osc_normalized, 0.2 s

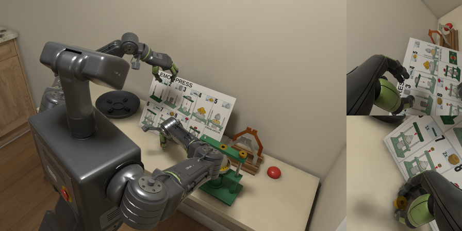R 482 190 17, -1 0 -100, 64 77 0, 25, tips 15 26 124, 23 66 125, 6 65 125, -10 40 66, -22 39 60. L 522 239 334, 31 1 -95, -73 64 -23, 34, tips 14 -22 124, 24 -71 125, 6 -71 125, -10 -40 66, -21 -39 60. Base. Camera -208 -533 977, 56 55 -62, 73 -68 7

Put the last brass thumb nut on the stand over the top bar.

[0.000, 0.000, 0.000, 0.000, 0.000, 0.000, 0.57, 0.000, -0.017, 0.001, 0.000, -0.015, 0.001, 0.000, -0.024, 0.000, 0.000, 0.000, 0.000, 0.000, 0.000, 0.000, 0.000, 0.000, 0.000, 0.000, 0.000, 0.000, 0.28, 0.000, 0.000, 0.000, 0.000, 0.000, 0.000, 0.000, 0.000, 0.000, 0.000, 0.000, 0.000, 0.000, 0.000, 0.000, 0.000, 0.000, 0.000]
